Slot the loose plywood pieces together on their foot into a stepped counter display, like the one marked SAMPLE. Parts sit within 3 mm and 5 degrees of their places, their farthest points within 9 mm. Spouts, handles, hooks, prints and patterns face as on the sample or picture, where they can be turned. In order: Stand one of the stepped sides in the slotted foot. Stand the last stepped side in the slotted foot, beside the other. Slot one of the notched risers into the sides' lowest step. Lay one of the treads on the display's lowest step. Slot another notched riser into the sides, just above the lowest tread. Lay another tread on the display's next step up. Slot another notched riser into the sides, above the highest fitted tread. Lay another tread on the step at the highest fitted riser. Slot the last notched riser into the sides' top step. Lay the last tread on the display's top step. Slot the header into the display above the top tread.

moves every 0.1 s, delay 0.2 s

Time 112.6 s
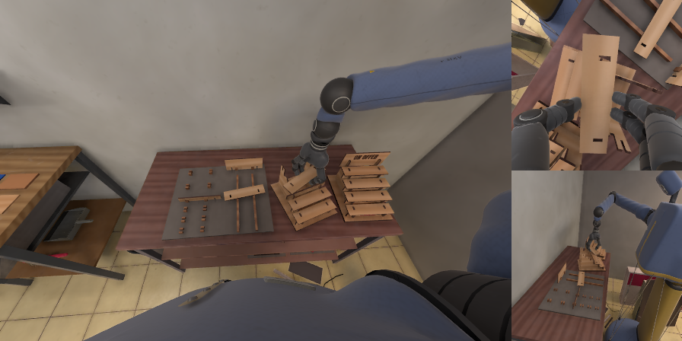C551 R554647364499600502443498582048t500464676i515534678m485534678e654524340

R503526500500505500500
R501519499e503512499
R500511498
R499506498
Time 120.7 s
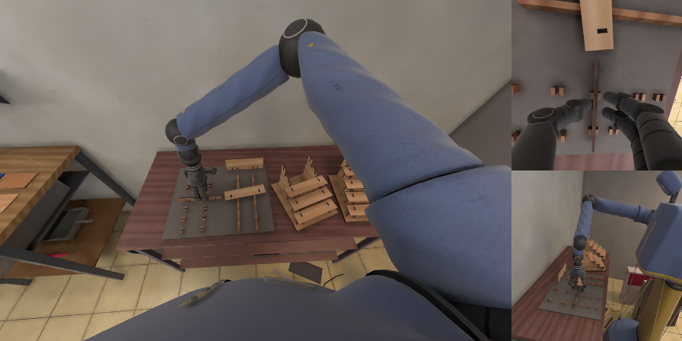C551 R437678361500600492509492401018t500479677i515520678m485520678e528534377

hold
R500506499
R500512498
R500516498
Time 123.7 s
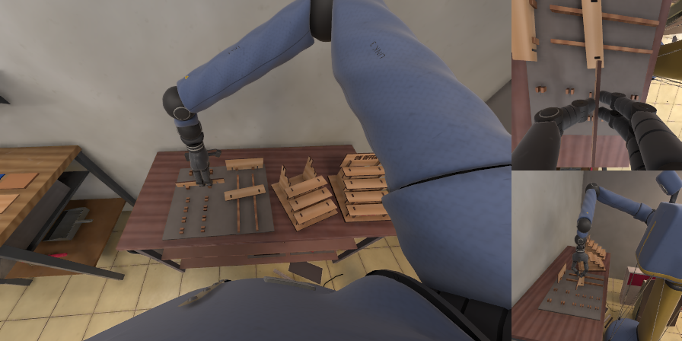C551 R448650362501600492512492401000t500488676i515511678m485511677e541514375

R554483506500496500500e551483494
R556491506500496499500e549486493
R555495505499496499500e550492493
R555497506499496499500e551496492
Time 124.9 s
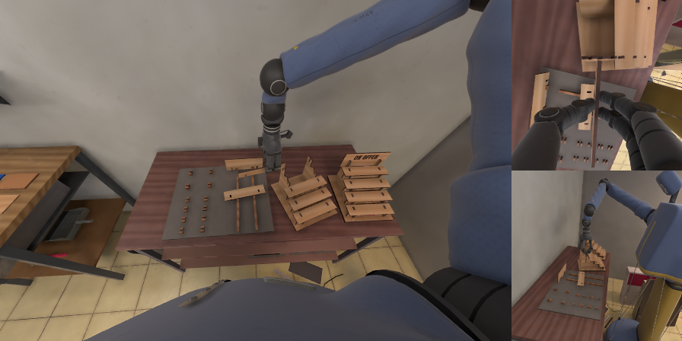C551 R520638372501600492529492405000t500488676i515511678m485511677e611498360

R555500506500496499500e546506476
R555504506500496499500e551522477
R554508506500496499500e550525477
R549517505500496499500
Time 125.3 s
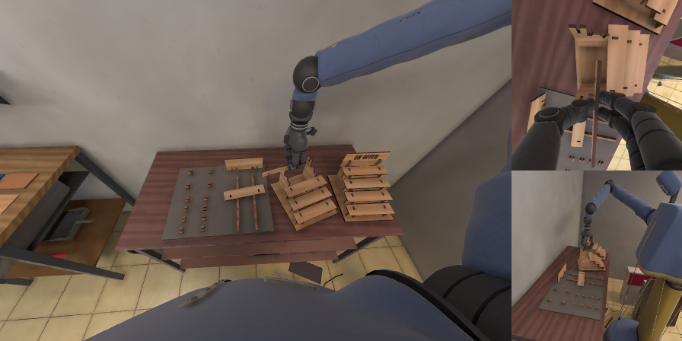C551 R541639375502600492534492406000t500488676i515511678m485511677e627499352

R539523504500497499500e531526486
R523523502500498499500e522533494
R509519501e511527500
R500512499
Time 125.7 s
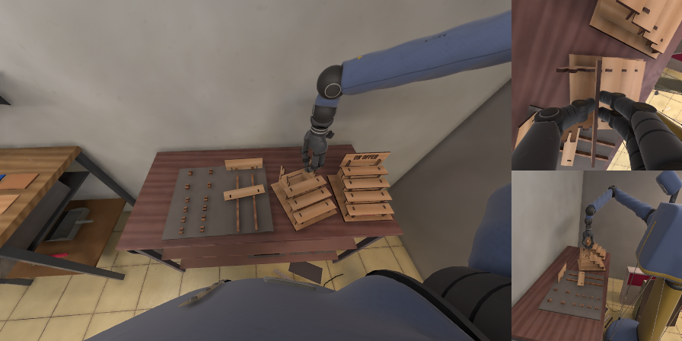C551 R560647378502600492539492408000t500488676i515511678m485511677e644510344

R498506499
R499502498
hold
hold
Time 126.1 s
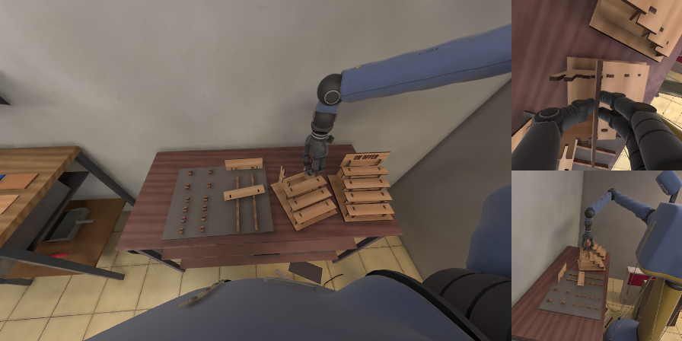C551 R561652378503600492539491408000t500488676i515511678m485511677e646517344

hold
hold
hold
hold
R498498499
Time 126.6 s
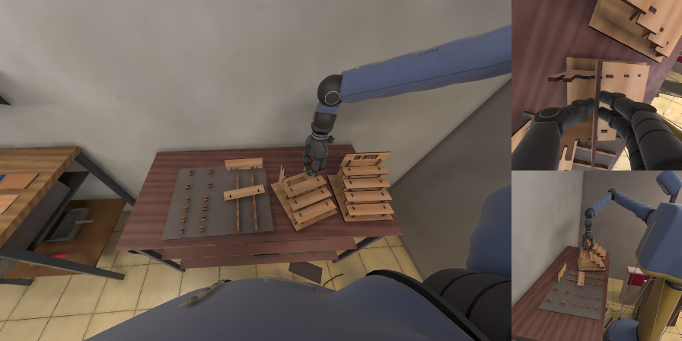C551 R561652378503600492539492408000t500488676i515511678m485511677e646517344

hold
R498498499
hold
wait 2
R500500499
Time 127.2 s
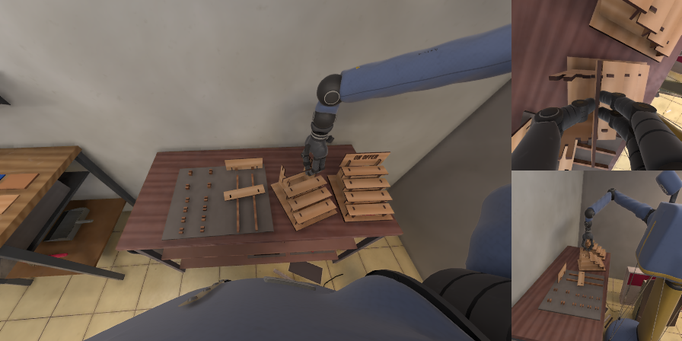C551 R561652378503600492539492408000t500488676i515511678m485511677e646517345

R501502499500501500500
R501505499
R500507499
R499509499
R499508499
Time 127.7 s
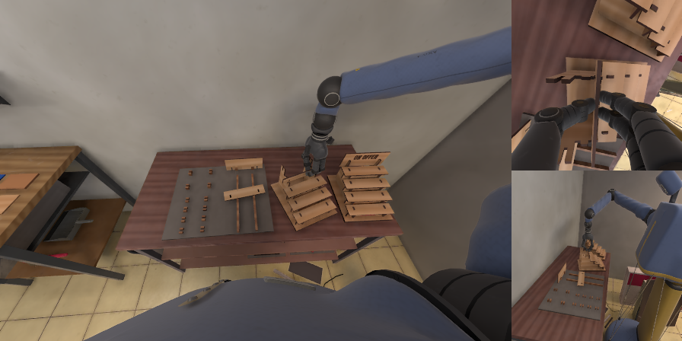C551 R562654378503600492539491408000t500488676i515511678m485511677e646518345

R499507499
R499504499
R499504499
R499504499
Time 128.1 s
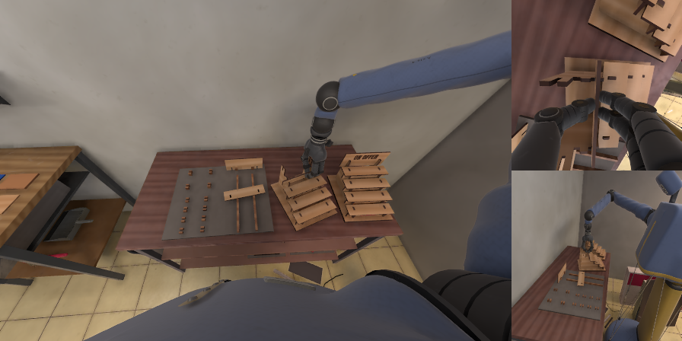C551 R562658378503600492538491408000t500488676i515511678m485511677e646521346

R499506499
R499506499
R499507499
R499505499
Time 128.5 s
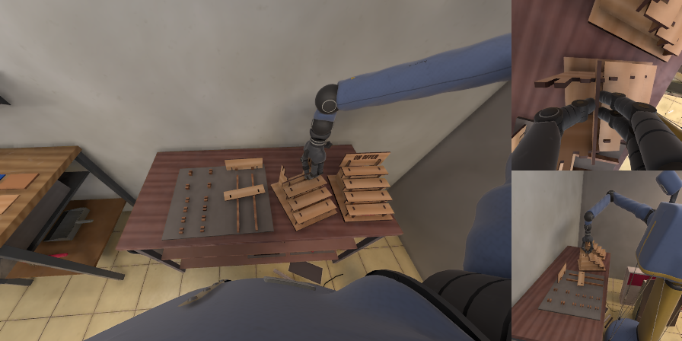C551 R562660378503600492538491408000t500488676i515510678m485511677e646522346

R499502499
hold
hold
hold
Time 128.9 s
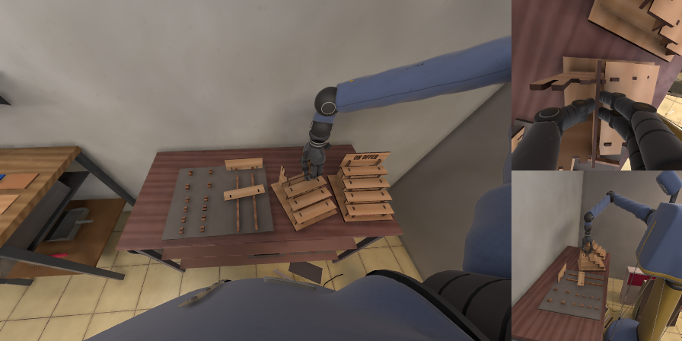C551 R562662379503600492538492408001t500488676i515511678m485511677e646523347

hold
Rt500512495i500490496m500491496
R499499499t500499500i500499500m500499500
Rt500498500i500501500m500501500
Rt500497500i500502500m500502500
Rt500497500i500503500m500503500
Rt500494500i500507500m500506500
Rm500506500
R499498498m500504500
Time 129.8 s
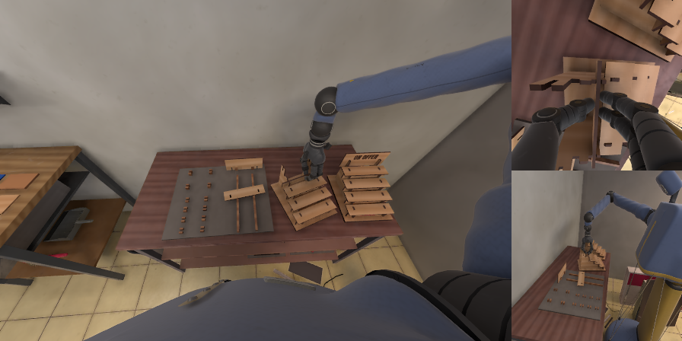C551 R562662378503600492538491408006t500485676i515514678m485514678e646523347

hold
Rt500499500
R499498499
hold
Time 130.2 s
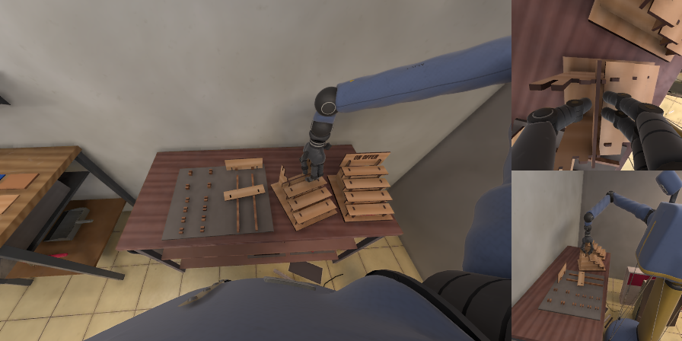C551 R562662378503600492539492408018t500479676i515520678m485519678e646523347

R499498499
hold
R499498499t500497500i500503500m500503500
R499493499t500489500i500511500m500512500
R499486499t500481500i500519500m500520500e501493497
R495475498t500480500i500521500m500521500e502486495
R490464498t500486500e499481495
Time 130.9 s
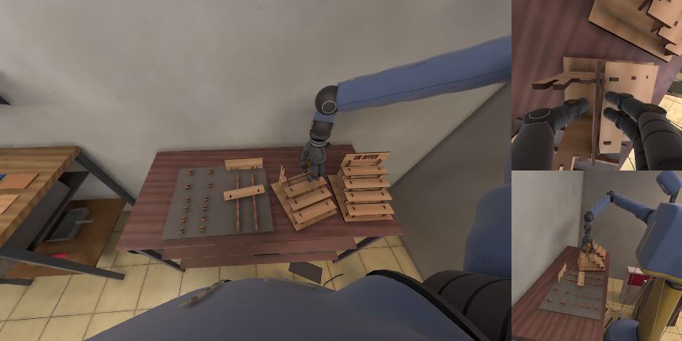C551 R562660378503600492539492408030t500473676i515526678m485526678e646523346

R476462497500501500500e490480502
R461468495500502500500e479482512
R449478494501503500500e468488521
R444486494501504500500e464491524
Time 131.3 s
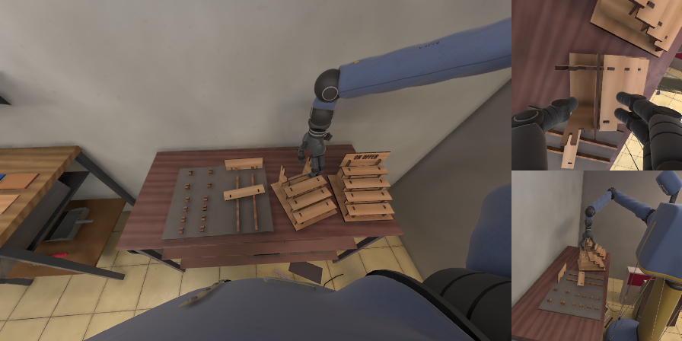C551 R552645377502600493537492408065t500456676i515543678m485543678e641513348

R443492493501504500500
R443496492501503501500
R443499492501503501500
R443502492501503501500e454503524
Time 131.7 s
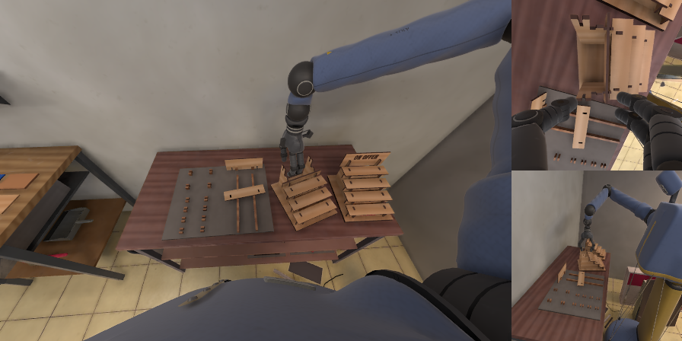C551 R532642375502600494533494406066t500455676i515544678m485543678e628510356

R444508493502503501500e452505523
R445515493502503501500
R451525494501503501500
R457533495501503500500
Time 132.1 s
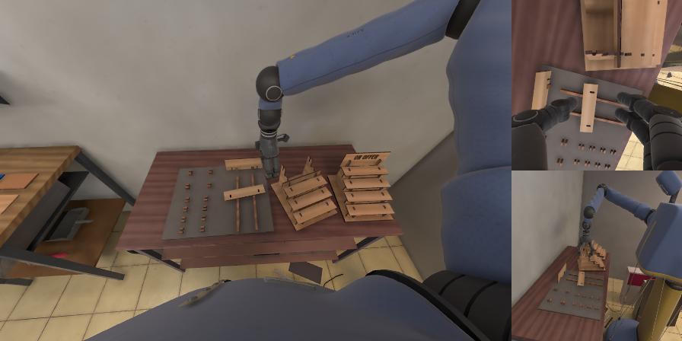C551 R509644372501600496529496404066t500455676i515544678m485543678e607510366

R466542496e464533518
R474548496501501501500e470535514
R484549497501501501500
R491547498
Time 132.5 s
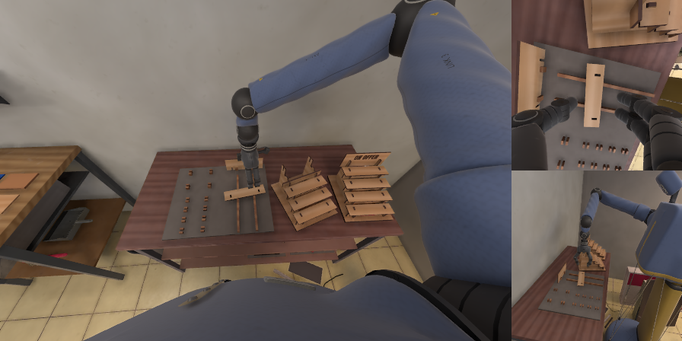C551 R492660370502600496525496403066t500455676i515544678m485543678e588521375

R496536498
R498523498
R499510499
hold
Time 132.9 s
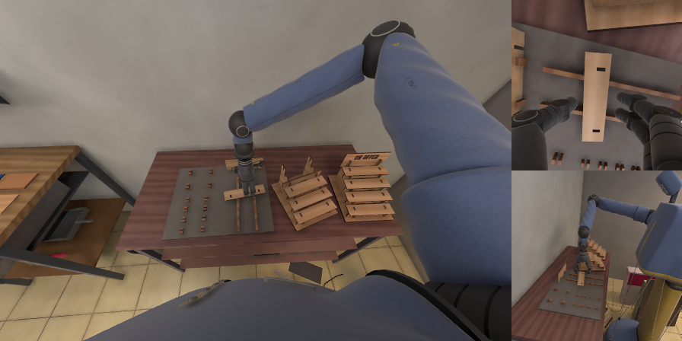C551 R489678369501600497524497403066t500455676i515544678m485543678e581535378

hold
hold
hold
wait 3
R496503499501501500500
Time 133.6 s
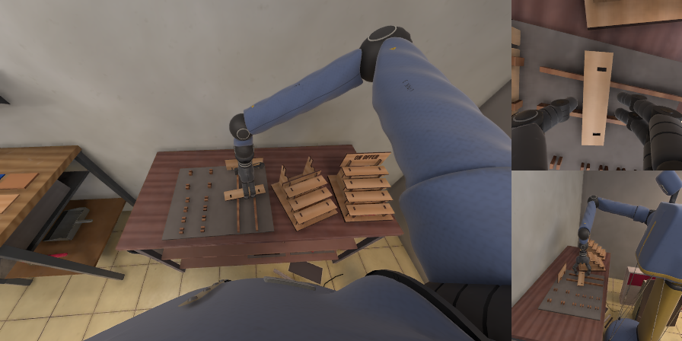C551 R489679369501600497524497403066t500455676i515544678m485543678e581538379

R493507498
R493511498
R494513498
R496513498
R498511498
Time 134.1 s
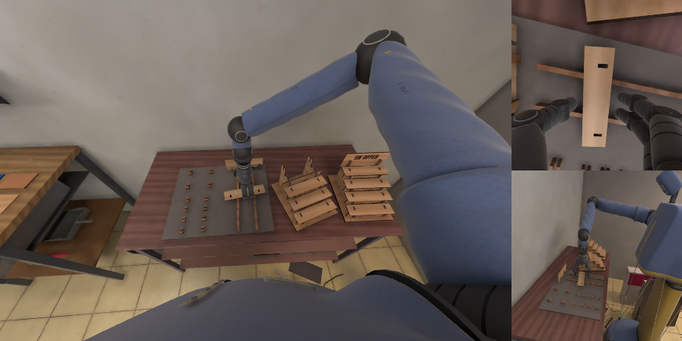C551 R487682369501600498524498403066t500455676i515544678m485543678e578540379

R499505499e498504500
hold
R499499499
hold
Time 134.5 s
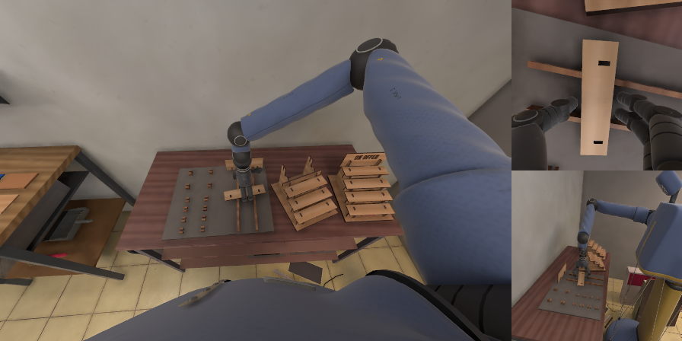C551 R486686369500600498524498403066t500455676i515544678m485543678e576542380

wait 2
R500499499
hold
R500499499
hold
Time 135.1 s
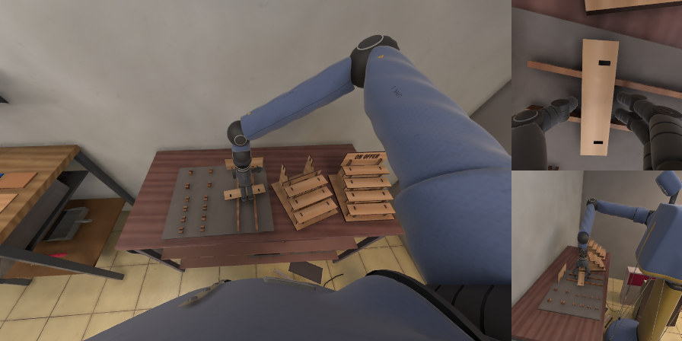C551 R486686369500600498524498403066t500455676i515544678m485543678e577542380

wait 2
Rt500505500i500495500m500495500
R499500499
Rt500505500i500495500m500495500
Rt500505500i500495500m500495500
Rt500505500i500495500m500495500
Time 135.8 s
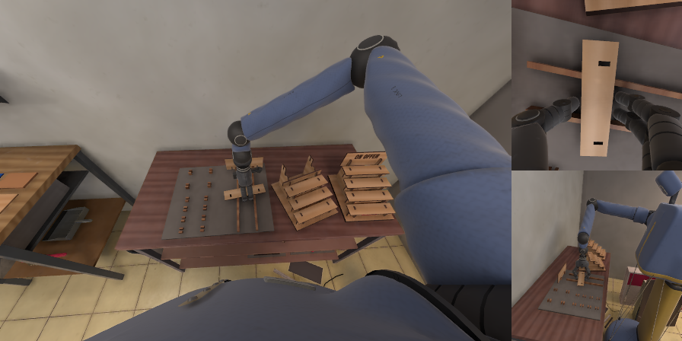C551 R486686369500600498524498403057t500460676i515539678m485539678e577543380

Rt500505500i500494500m500495500
Rt500500501i500494500m500499500
Rt500503499i500497499m500498499
Rt500509498i500495498m500494499
Rt500515496i500491497m500490498
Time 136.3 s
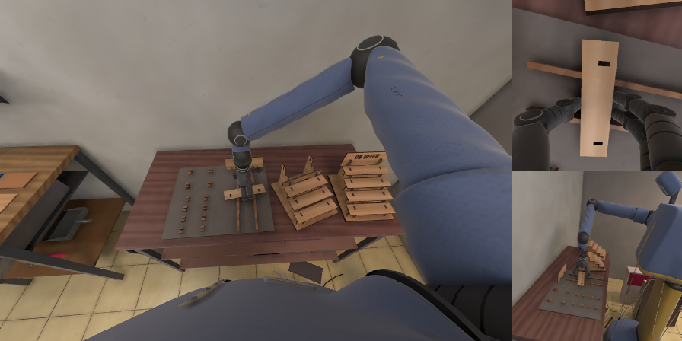C551 R486686369500600498524498403050t500463677i515535679m485536678e577543380

hold
Rt500514496i500489498m500489498
hold
R499499499
hold
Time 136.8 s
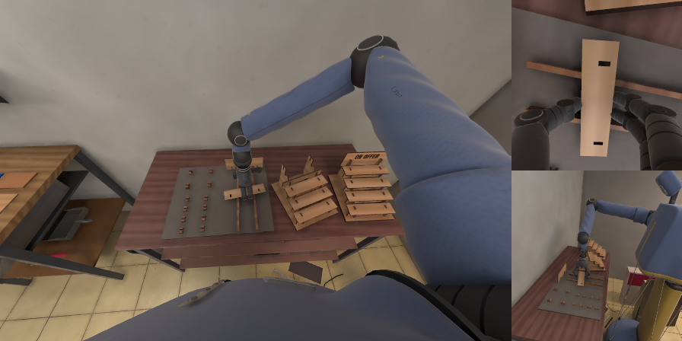C551 R486686369500600498524498403048t500465676i515535678m485535678e577543380

hold
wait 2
R499494499
R499488499
R500477499
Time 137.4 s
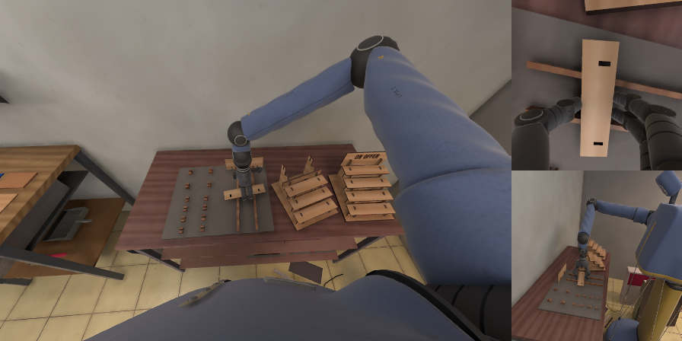C551 R486686369500600498524498403048t500465676i515535678m485535678e577543380

R500463499500501500500
R500451499500502500500e511467495
R502444499500504500500e514463493
R505445499499507500500e516464491
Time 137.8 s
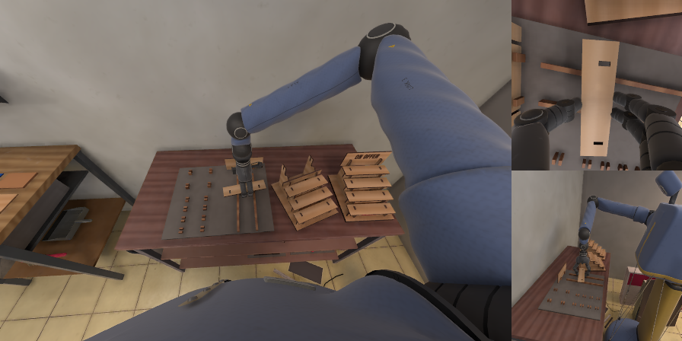C551 R486675369500600498523498403048t500465676i515535678m485535678e579537379

R507448500499511499500
R511456501499515499500
R515463501499521500500
R520474501500527500500
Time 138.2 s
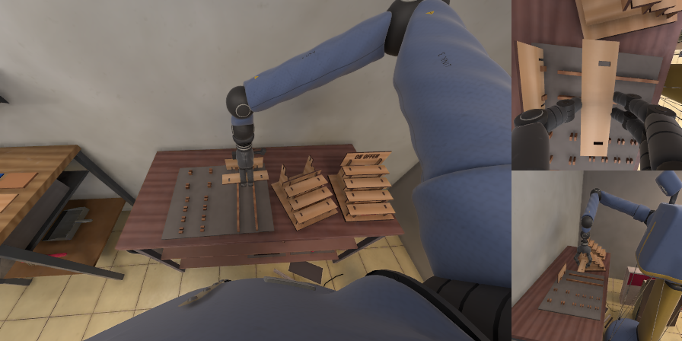C551 R489653369500600498510498401048t500465676i515535678m485535678e585521376

R525484501500531499500e531495490
R526492502500534499500e531502491
R526495502499535500500e533505490
R526496501499535500500e534506489
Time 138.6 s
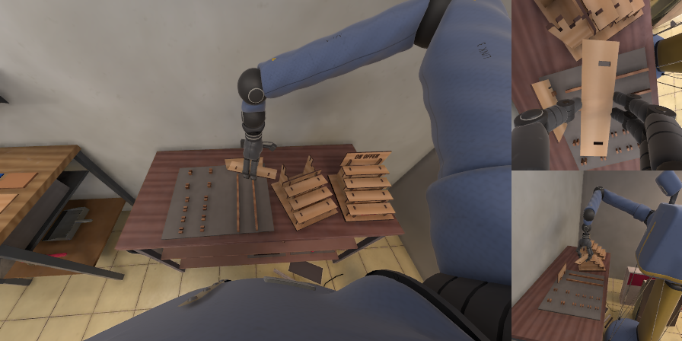C551 R499643370499600498470498405048t500465676i515535678m485535678e597515371

R527496501500535500500e533506488
R527495501500535499500e532507488
R527495501500535499500e531505487
R526496501500535499500e530505487
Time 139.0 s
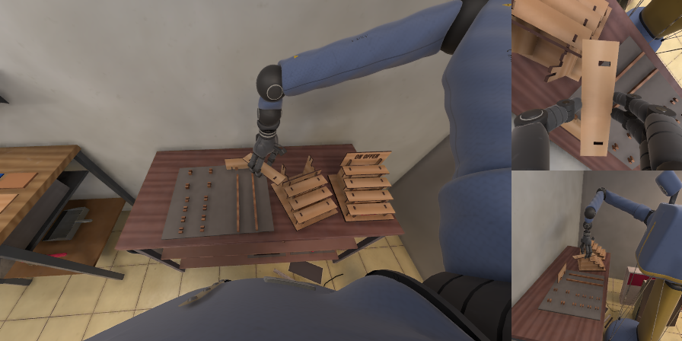C551 R512641372497600499422497437048t500465676i515535678m485535678e614518365

R526495502500535500500e531505485
R527495502500535500500e529502484
R527495501500535499500e524488483
R527494501500535499500e523485482
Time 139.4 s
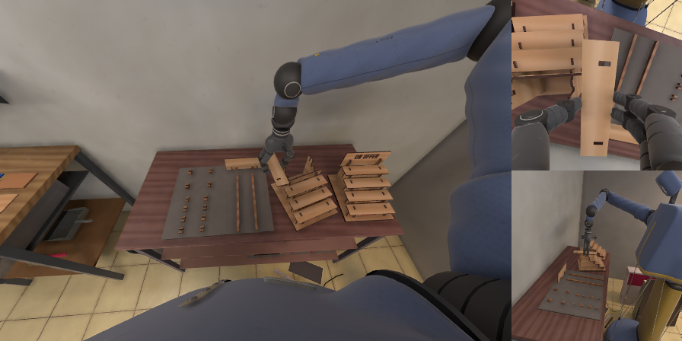C551 R523640373497600500401497485048t500465676i515535678m485535678e627519359

R526494502500535499500e525496483
R526495502500535500500e526504483
R526495502500535500500e527503482
R527495501501535499500
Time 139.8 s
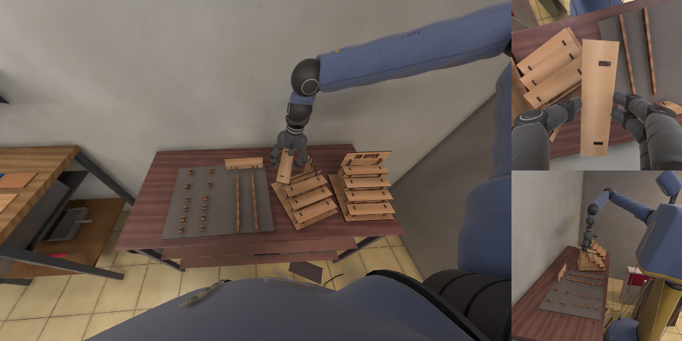C551 R534638374498600501405498530048t500465676i515535678m485535678e633515354

R527496501500536499500
R525502501500534499500
R523511501500531499500e520513488
R518521500500524499500e514515493
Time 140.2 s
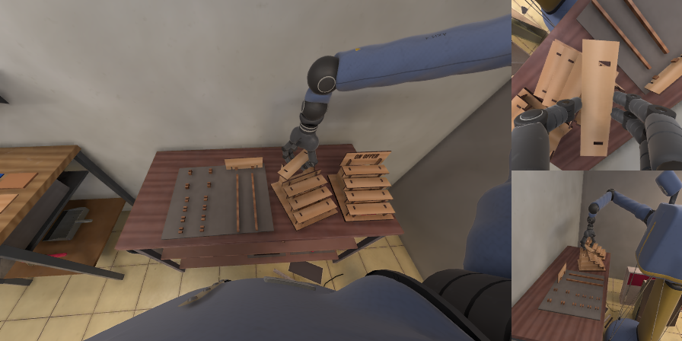C551 R545637376498600502432497574048t500465676i515535678m485535678e643517347

R512528500501516500500e508518497
R505529500501509500500
R501523500500504500500
R500516499
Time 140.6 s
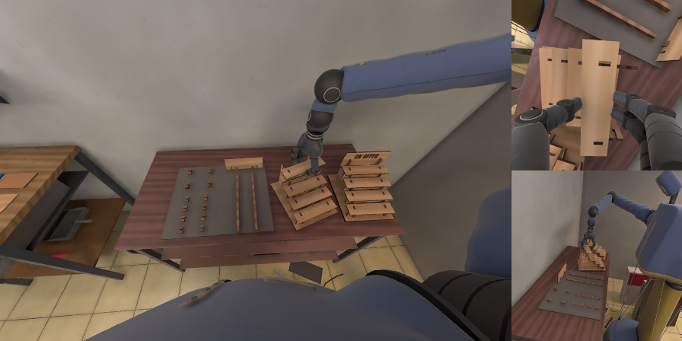C551 R552647376500600503458497591048t500465676i515535678m485535678e649523344

R499509498
R499504498501500500500
hold
hold
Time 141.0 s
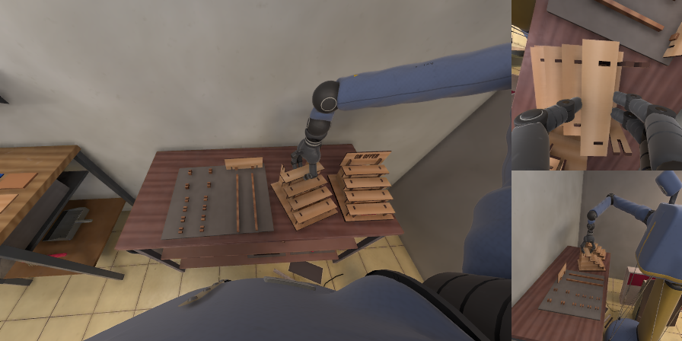C551 R553654376500600502460498592048t500465676i515535678m485535678e648528345

hold
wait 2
R498500501
R497501502501501499500
R497502502
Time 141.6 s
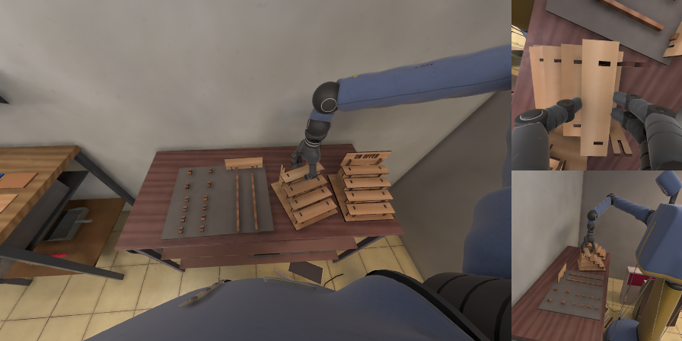C551 R553654377500600503460497592048t500465676i515535678m485535678e648528346

R497502500
R498502499
R499502498
R500504498
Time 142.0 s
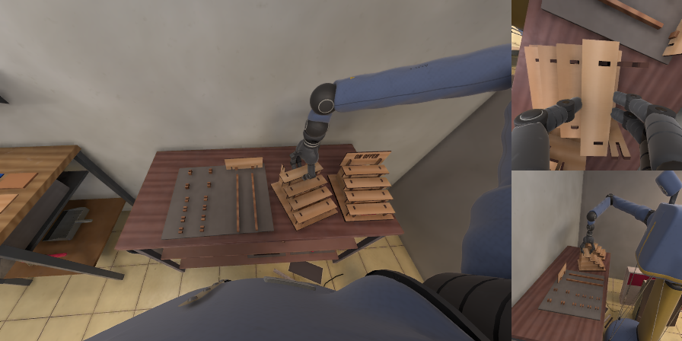C551 R552656377500600504461497592048t500465676i515535678m485535678e647529347

R500505499
R499503500
hold
R499499499500500500500
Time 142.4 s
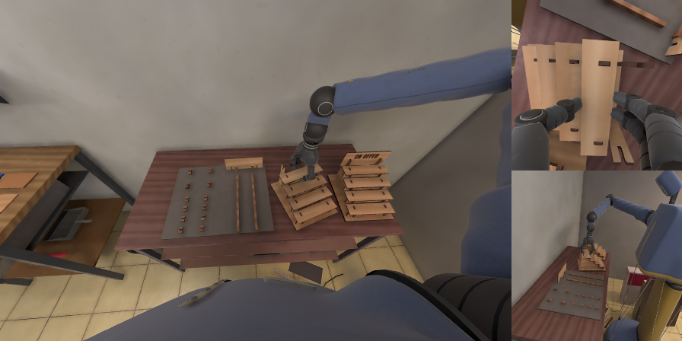C551 R552658377500600503461497592048t500465676i515535678m485535678e647530347

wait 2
Rt500507499i500494499m500494499
Rt500500501i500499500m500499500
R499500499t500498500i500501500m500501500
Rt500498500i500503500m500503500
Rt500497499i500504500m500504500
Rt500495500i500506500m500506500
